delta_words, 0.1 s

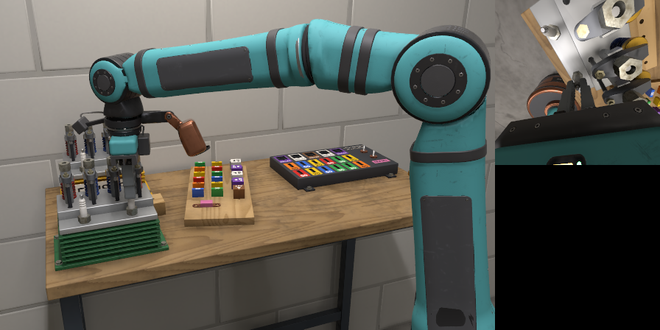R -234 393 908, 0 100 0, -13 0 99, 11. Base. Camera 531, 0 35 94, 100 0 0

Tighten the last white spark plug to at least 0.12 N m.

R up 1 cw 13 close 11 B500500500
